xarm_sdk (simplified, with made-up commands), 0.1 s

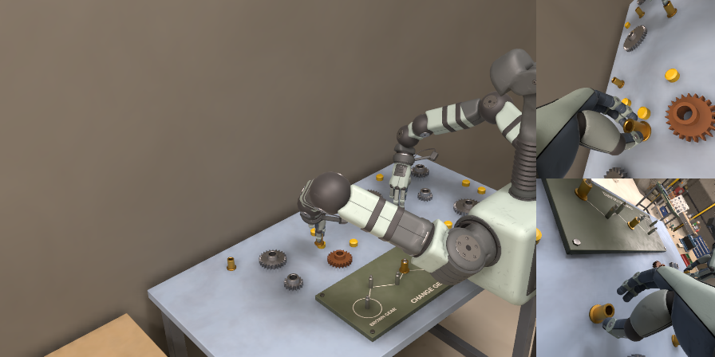R 528 -155 55, 0 0 -100, -44 90 0, 35, tips 13 15 104, 20 63 105, 6 62 105, -8 34 56. L 550 168 80, 0 0 -100, -69 72 -1, 13, tips 12 -27 104, 20 -52 105, 5 -53 105, -8 -35 47. Base. Camera -586 1197 1209, 68 -52 -52, -63 -77 -6
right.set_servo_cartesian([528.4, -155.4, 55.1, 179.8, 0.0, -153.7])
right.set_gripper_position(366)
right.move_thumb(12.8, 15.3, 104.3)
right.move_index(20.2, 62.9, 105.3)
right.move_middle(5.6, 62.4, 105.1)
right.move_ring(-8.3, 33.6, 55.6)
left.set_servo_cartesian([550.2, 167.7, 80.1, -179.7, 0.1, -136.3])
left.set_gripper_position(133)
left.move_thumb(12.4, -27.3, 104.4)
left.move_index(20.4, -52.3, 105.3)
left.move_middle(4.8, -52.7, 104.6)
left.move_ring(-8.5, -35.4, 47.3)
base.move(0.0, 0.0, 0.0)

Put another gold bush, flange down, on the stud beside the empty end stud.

right.set_servo_cartesian([528.5, -155.5, 55.1, 179.8, 0.1, -153.8])
right.set_gripper_position(370)
right.move_thumb(13.0, 15.2, 104.3)
right.move_middle(5.5, 62.4, 105.0)
right.move_ring(-8.3, 33.6, 55.4)
left.set_servo_cartesian([500.0, 169.9, 84.3, -179.8, -0.1, -145.8])
left.set_gripper_position(3)
left.move_thumb(13.5, -38.2, 101.2)
left.move_index(19.0, -46.5, 103.7)
left.move_middle(4.7, -48.1, 102.8)
left.move_ring(-8.4, -35.9, 46.9)
base.move(0.1, 0.0, 0.0)
